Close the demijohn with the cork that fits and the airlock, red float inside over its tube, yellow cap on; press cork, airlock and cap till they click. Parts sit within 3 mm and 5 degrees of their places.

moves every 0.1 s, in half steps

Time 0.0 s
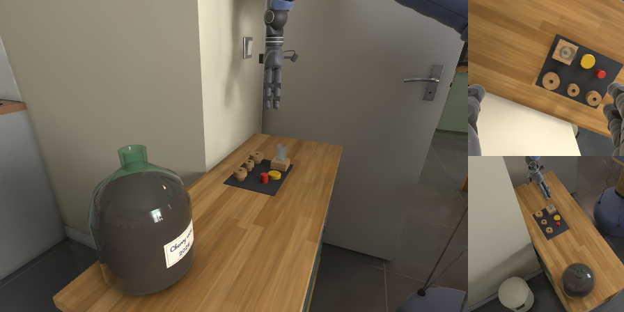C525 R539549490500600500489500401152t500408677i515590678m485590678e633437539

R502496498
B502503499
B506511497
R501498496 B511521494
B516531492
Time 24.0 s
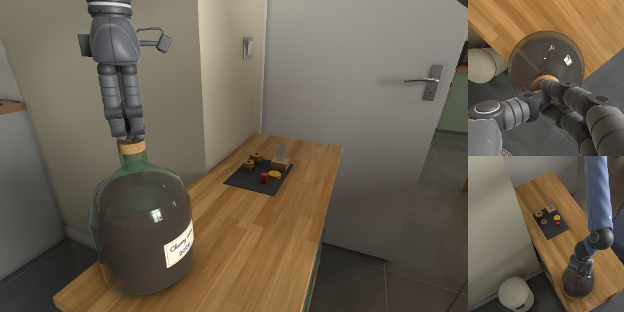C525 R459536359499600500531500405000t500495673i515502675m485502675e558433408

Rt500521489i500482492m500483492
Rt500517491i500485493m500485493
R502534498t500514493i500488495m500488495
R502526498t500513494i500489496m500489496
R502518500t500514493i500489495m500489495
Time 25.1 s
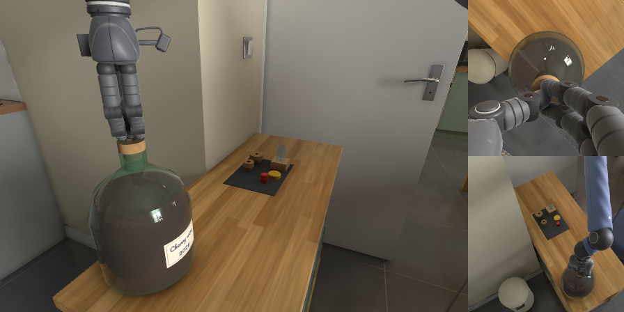C525 R459536359500600500531500405000t500495674i515502676m485502676e558433408

R509492506t500506495i500497497m500497497
R520476518t500484502i500518502m500518502
R541472543t500475503i500526502m500526502
R562480565501502504500t500472504e539474590
R573498579501506506500t500480502i500520501m500520501e546482615
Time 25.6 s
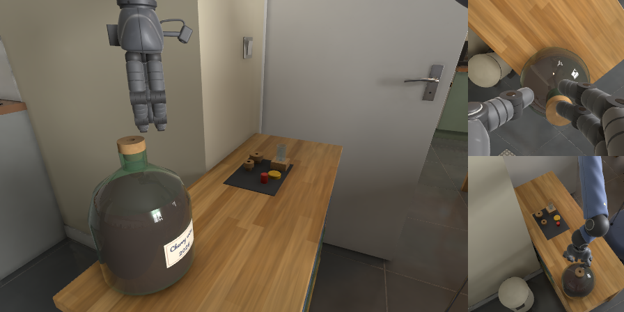C525 R468532370498600501530501405035t500469677i515527678m485527678e564428421

R575508579499508506500e549492619
R573516579500512508500t500495500m500508500e551502620
R573522579500514510500i500503500e555506619
R575520579500516512500e560508616
R575520577501518514500e563514612
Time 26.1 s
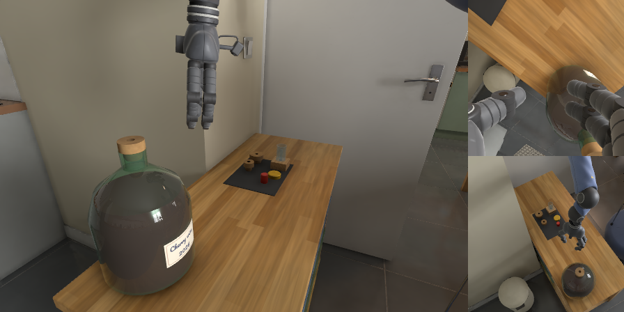C525 R487537391488599501518504402052t500462677i515536678m485537678e580426453

R575522577501520514500e567518607
R575524579501520514500e569520600
R573526579501520514500e572522595
R573528577501520516500e574526591
R573528577501520516500e575528587
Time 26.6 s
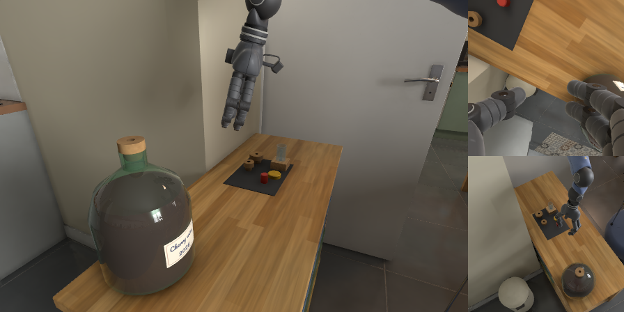C525 R506545412474596505499505400052t500462677i515536678m485537678e600431479

R573528577501520514500e576532583
R573530577501520514500e577536578
R572530575501518516500e581538575
R572530575501518516500e584542573
R573532577503520516500e583548569
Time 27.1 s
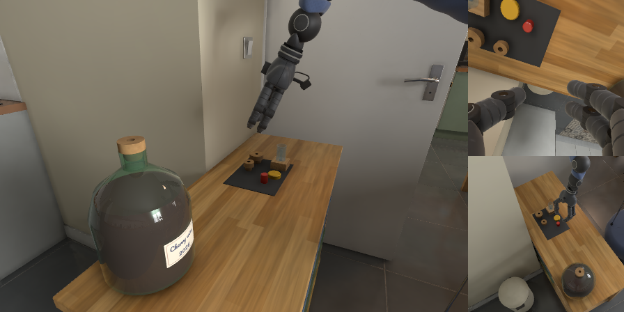C525 R524553433461591511481504402052t500462677i515536678m485537678e621439499

R571534577503520516500e585554566
R570534575501520516500e588560564
R570534575501520514500e592564563
R570536575503518514500e596574560
R568538576502514512500e605580556
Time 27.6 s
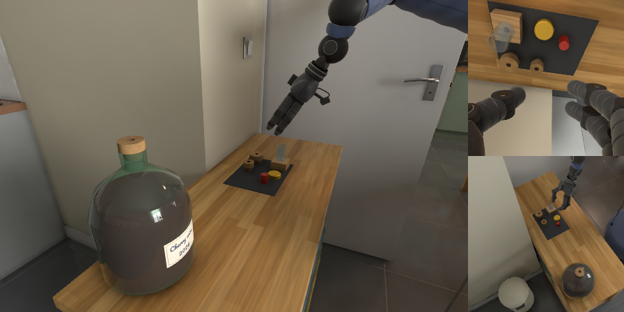C525 R542563454452585520464501407052t500462677i515536678m485537678e645454515

R568540576502512510500e612588551
R564540573501510506500e615594546
R559542568501508504500e612598537
R544540554e595594528
R530534537502502502500e571580518
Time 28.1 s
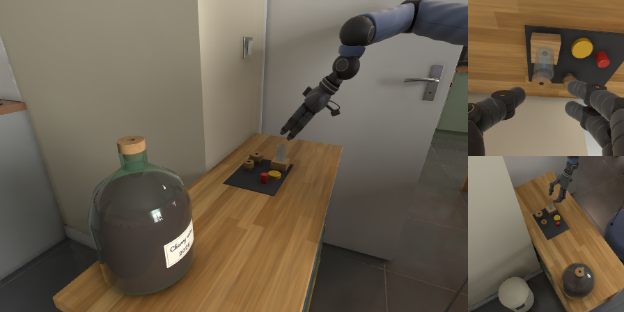C525 R557574471449583523459499409052t500462677i515536678m485537678e672477526

R516520517e541552510
Re519522504
hold
hold
R493514497
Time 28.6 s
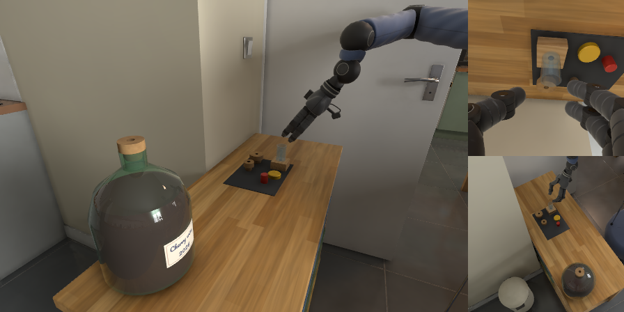C525 R558576473449583523458500409052t500462677i515536678m485537678e676482527

R485532499e493526504
R480548500
R480556500
R484550501
R488542502e503534504
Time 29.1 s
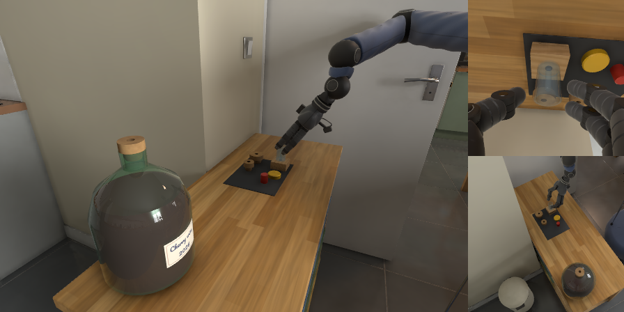C525 R553589474449583524458500409052t500462677i515536678m485537678e670486527

R494530501e509538504
R496520501e509532504
R498508498e513518502
Re508504500
hold
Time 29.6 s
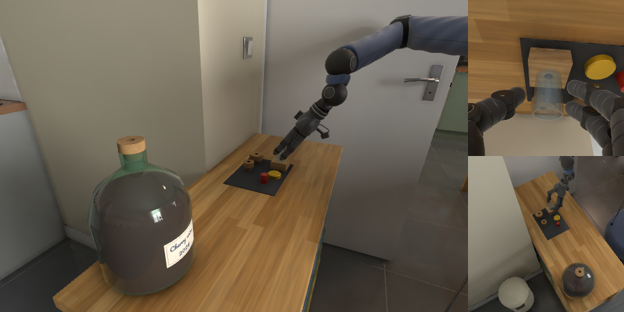C525 R552594474449583524458500409052t500462677i515536678m485537678e669491527

hold
R499496496t500505500i500496500m500496500
R499498494i500495500m500495500
Rt500505500i500495500m500495500
Rt500505500i500495500m500495500
